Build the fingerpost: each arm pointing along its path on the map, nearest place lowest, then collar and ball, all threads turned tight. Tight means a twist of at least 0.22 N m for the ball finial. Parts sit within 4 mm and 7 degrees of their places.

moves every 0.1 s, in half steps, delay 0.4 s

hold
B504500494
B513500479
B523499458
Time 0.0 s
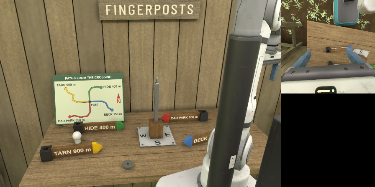C523 R631584483500600500407500464110e578505408

R502502504 B530499440
B532499432
B528499434
B519499447
hold
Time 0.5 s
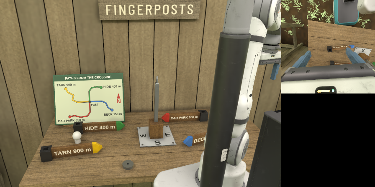C523 R634584487500600500405500468110e578505413

R498498496
hold
R499500502
hold
hold
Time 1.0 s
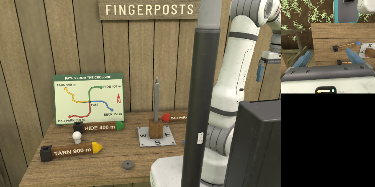C523 R643584487500600500402500481110e578505423

hold
R495512504500496500460 B500500500
R485528511497490501460
R477546518493476500460
R471560524490462498460
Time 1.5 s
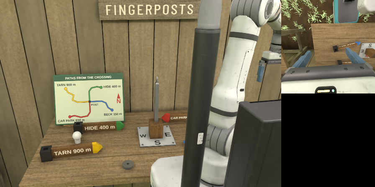C523 R643584486500600500402500481110e578505422

R462580530487448494460
R453592536486438493463
R451600539487432491500
R453600540488432489500
R454600541489430488500
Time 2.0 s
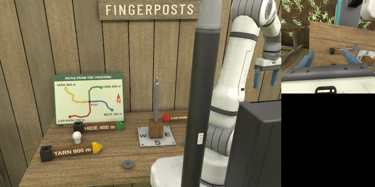C523 R638595491502600495408500462085e579506426

R453602543490430486500
R452602545491430484500
R452600545494430484500
R453600547497432483500
R455598547500434483500
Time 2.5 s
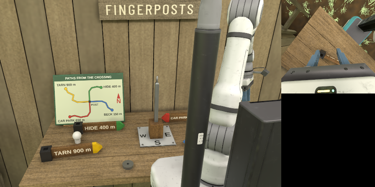C523 R627618500516598489441500419052e581509438

R456590545501438484500
R461578539504444488500
R468568532504454491500
R476560525503466492500
R485548514502480494500
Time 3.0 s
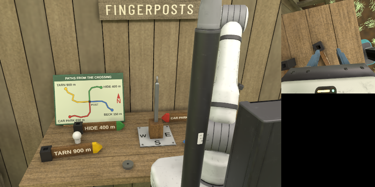C523 R614647513537593501505499400052e578517457

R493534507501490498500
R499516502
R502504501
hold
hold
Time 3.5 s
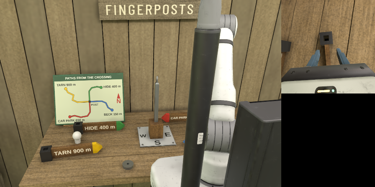C523 R607663520541590515536499407052e576526471

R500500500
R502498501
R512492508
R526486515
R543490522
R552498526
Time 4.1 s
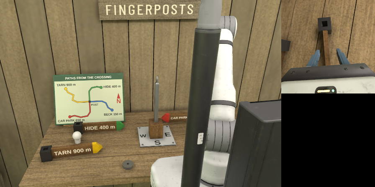C523 R607664520541590516536500407052e576527472

R547506523501500498500
R531508514
R515506506
hold
hold
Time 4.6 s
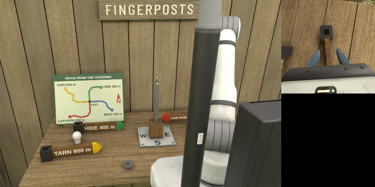C523 R614663524540590515536500407052e580528472

hold
R498512499
R498530499
R498552499
R500564500500498500480
